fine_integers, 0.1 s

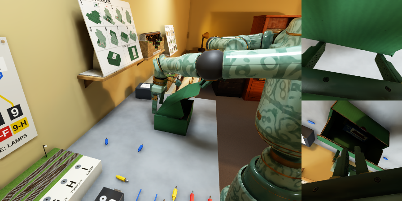R 398 -35 207, 55 0 -84, -59 72 -38, 14. L 597 20 86, 6 0 -100, 2 100 0, 104. Base. Camera 388 749 465, 29 -86 -42, -95 -33 1
39825,-3533,20688,-9779,24005,-2924,1360,59727,1999,8567,307,30856,58,10411,0,0,0

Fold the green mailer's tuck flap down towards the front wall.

40032,-3506,17401,-9545,23441,-3173,1430,59488,1983,8124,416,30940,132,10403,3,-2,1
